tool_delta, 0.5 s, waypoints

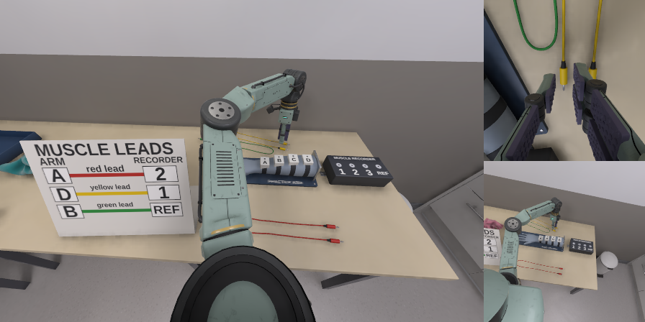R 186 470 581, 0 99 -11, 38 10 92, 20. Base. Camera 532, 0 73 68, 100 0 0

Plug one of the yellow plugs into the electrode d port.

R502500536500501501499 B500500500
